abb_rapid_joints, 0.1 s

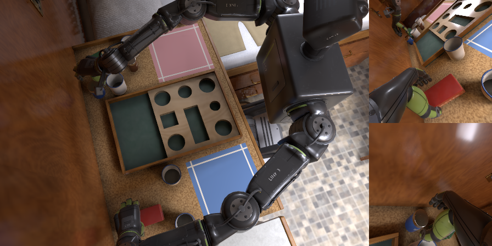R joints 101 1 -118 40 75 -59 71, 738 -90 110, 15 -7 -99, 92 -34 16, 69, tips 15 5 124, 21 88 126, 4 89 125, -12 89 122, -27 91 109. L joints 96 42 -104 30 132 -89 -91, 579 419 88, 0 10 -99, -22 97 10, 70, tips 15 -4 125, 21 -89 126, 4 -89 125, -12 -90 122, -27 -92 108. Torso joints 374. Base. Camera 428 395 969, -3 -32 -95, -100 9 0
T_ROB_R: MoveAbsJ [101.0,0.8,-118.5,40.4,74.6,-59.3,70.7], vmax, fine, tool0;
T_ROB_R: g_MoveTo 68.6;
T_ROB_R: Set_thumb [15.0,5.0,124.1];
T_ROB_R: Set_index [21.0,88.3,125.6];
T_ROB_R: Set_middle [4.0,88.8,125.3];
T_ROB_R: Set_ring [-12.4,89.3,121.7];
T_ROB_R: Set_little [-27.2,91.0,108.6];
T_ROB_L: MoveAbsJ [96.4,42.2,-104.0,29.9,132.0,-88.7,-91.3], vmax, fine, tool0;
T_ROB_L: g_MoveTo 70.2;
T_ROB_L: Set_thumb [15.2,-4.2,124.6];
T_ROB_L: Set_index [21.0,-89.3,125.6];
T_ROB_L: Set_middle [4.0,-89.4,125.3];
T_ROB_L: Set_ring [-12.5,-89.9,121.6];
T_ROB_L: Set_little [-27.1,-92.0,108.2];
Set_torso [374.2];
Set_base [0.0,0.0,0.0];

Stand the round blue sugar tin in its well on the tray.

T_ROB_R: MoveAbsJ [98.8,-0.9,-118.4,37.6,73.9,-58.4,70.6], vmax, fine, tool0;
T_ROB_R: g_MoveTo 68.2;
T_ROB_R: Set_thumb [15.2,5.5,123.9];
T_ROB_R: Set_index [21.0,88.8,125.6];
T_ROB_R: Set_middle [4.0,88.6,125.3];
T_ROB_R: Set_ring [-12.5,88.8,121.7];
T_ROB_R: Set_little [-27.2,90.8,108.8];
T_ROB_L: g_MoveTo 70.0;
T_ROB_L: Set_thumb [15.3,-3.9,124.5];
T_ROB_L: Set_index [21.0,-89.5,125.6];
T_ROB_L: Set_middle [4.0,-89.2,125.3];
T_ROB_L: Set_ring [-12.5,-89.7,121.6];
T_ROB_L: Set_little [-27.1,-92.1,108.5];
Set_base [-0.2,0.2,0.0];
